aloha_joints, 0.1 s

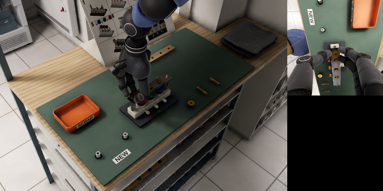R joints 139 -3 -145 106 -26 32 -155, 729 62 129, 4 -1 -100, 98 -20 5, 18, tips 0 -22 176, 15 17 178, -15 19 178. Torso joints 605. Base. Camera 298 534 785, 44 -54 -72, -75 -66 4
[2.419, -0.058, -2.530, 1.844, -0.461, 0.560, -2.697, 0.12, 0.000, -0.022, 0.176, 0.015, 0.017, 0.178, -0.015, 0.019, 0.178, 0.605, 0.000, 0.000, 0.000]

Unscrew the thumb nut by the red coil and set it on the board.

[2.418, -0.057, -2.530, 1.844, -0.462, 0.560, -2.694, 0.19, 0.000, -0.025, 0.176, 0.015, 0.025, 0.178, -0.015, 0.026, 0.178, 0.605, 0.000, 0.000, 0.000]
